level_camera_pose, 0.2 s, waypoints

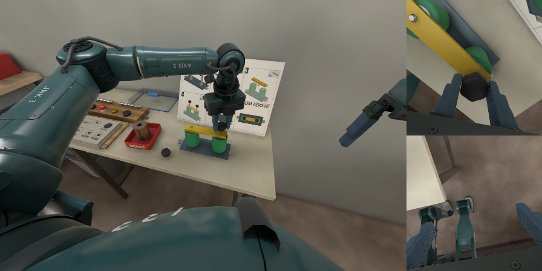R 351 214 177, 0 100 -1, 96 0 -27, 110. L 62 326 359, 1 100 0, 95 -1 30, 34. Base. Head 16 46. Camera 461, 0 72 69, 100 0 0
R588553294500600499596500473110 L516582340501600500595499530034 B500500500 E500500

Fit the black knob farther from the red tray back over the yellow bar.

L515583340501600500583499556001 E499500
